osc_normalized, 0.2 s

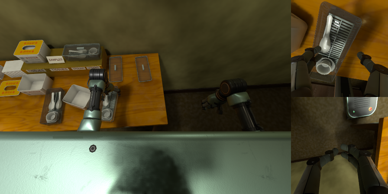R 364 -361 145, -1 0 -100, 8 100 0, 5, tips 0 -11 145, 12 11 147, -12 11 147. L 459 225 89, 0 0 -100, 24 -97 0, 92, tips 0 55 145, 12 -54 146, -12 -54 146. Base. Head 0 65. Camera 113 -1 834, 42 0 -91, 0 -100 0

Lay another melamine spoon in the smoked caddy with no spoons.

[0.000, 0.000, 0.000, 0.000, 0.000, 0.000, 0.92, 0.000, 0.000, 0.000, 0.000, 0.000, 0.000, 0.000, 0.000, 0.000, -0.039, -0.004, -0.007, 0.000, -0.004, -0.211, -0.46, 0.000, 0.000, 0.000, 0.000, 0.000, 0.000, 0.000, 0.000, 0.000, 0.000, 0.000, 0.000, 0.000, 0.000]
